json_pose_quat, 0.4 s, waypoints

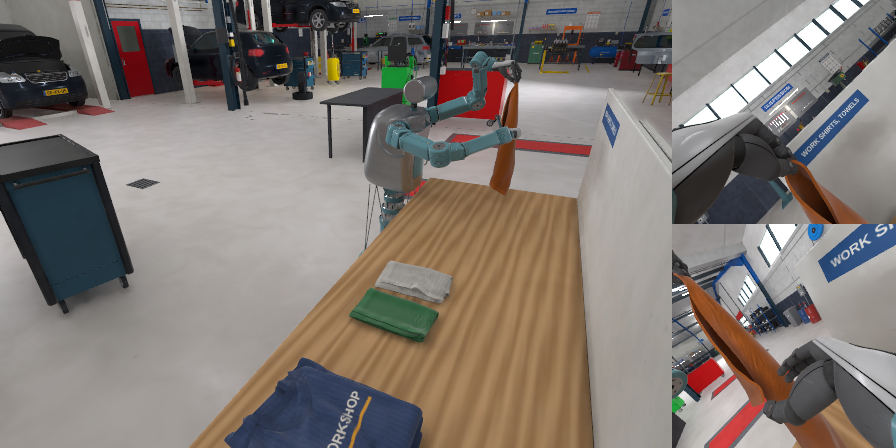R 564 -34 1165, -49 83 -26, 86 51 0, 41, tips 15 19 124, 21 75 125, 4 75 125. L 564 73 1396, 62 -16 -77, -74 20 -64, 0, tips 16 -41 125, 22 -49 125, 8 -50 125. Base. Camera 707 -2044 1623, -43 78 -45, 88 47 -3
{"right": {"position": [0.564, -0.034, 1.165], "rotation": [0.528, -0.393, -0.689, -0.303], "gripper": 0.041, "thumb": [0.015, 0.019, 0.124], "index": [0.021, 0.075, 0.125], "middle": [0.004, 0.075, 0.125]}, "left": {"position": [0.564, 0.073, 1.396], "rotation": [0.210, -0.572, 0.745, -0.270], "gripper": 0.000, "thumb": [0.016, -0.041, 0.125], "index": [0.022, -0.049, 0.125], "middle": [0.008, -0.050, 0.125]}, "base": [0.000, 0.000, 0.000]}

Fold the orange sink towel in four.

{"right": {"position": [0.545, 0.008, 1.160], "rotation": [0.529, -0.391, -0.689, -0.305]}, "left": {"rotation": [0.210, -0.570, 0.747, -0.272], "thumb": [0.021, -0.082, 0.103], "index": [0.018, -0.023, 0.111], "middle": [0.005, -0.039, 0.119]}, "base": [0.000, -0.001, 0.000]}
